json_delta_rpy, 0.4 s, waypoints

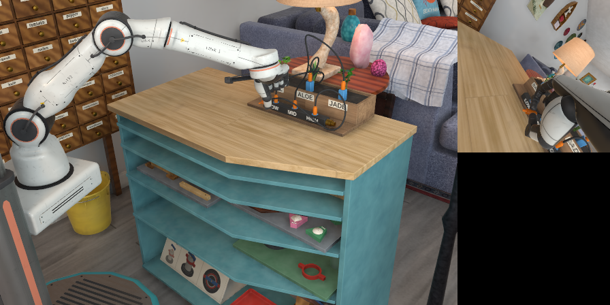R 598 -516 89, 33 -1 -94, 89 33 30, 0, tips 25 51 154, 32 77 157, 9 65 88, -15 61 79, -31 60 72. Camera -821 -1060 738, 78 39 -48, 42 -91 -5

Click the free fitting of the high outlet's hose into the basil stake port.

{"arm": {"position": {"x": 37.8, "y": 19.9, "z": 37.6}, "rotation": {"roll": -12.6, "pitch": -10.2, "yaw": 3.9}, "thumb": {"thumb_x": 2.3, "thumb_y": 14.1, "thumb_z": -7.1}, "index": {"index_x": -3.9, "index_y": -12.6, "index_z": -7.2}, "middle": {"middle_x": 0.0, "middle_y": -0.5, "middle_z": 0.6}, "ring": {"ring_x": 0.0, "ring_y": 0.0, "ring_z": -0.4}, "little": {"little_x": 0.8, "little_y": -0.1, "little_z": 0.5}}}
